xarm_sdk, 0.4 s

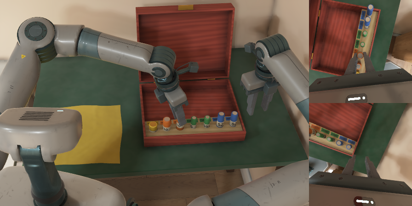R 612 -413 128, 16 -1 -99, 54 -84 9, 38. L 556 -180 81, 16 -20 -97, -78 -63 0, 24. Base. Camera -362 -330 1044, 70 18 -70, 24 -97 0
right.set_servo_cartesian([612.1, -413.2, 128.2, 174.6, -7.6, 33.3])
right.set_gripper_position(252)
left.set_servo_cartesian([556.2, -179.9, 80.6, 179.9, -15.1, -51.1])
left.set_gripper_position(160)
base.move(0.0, 0.0, 0.0)

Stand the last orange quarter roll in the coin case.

left.set_servo_cartesian([556.6, -179.0, 69.6, 179.8, -15.1, -51.0])
left.set_gripper_position(0)
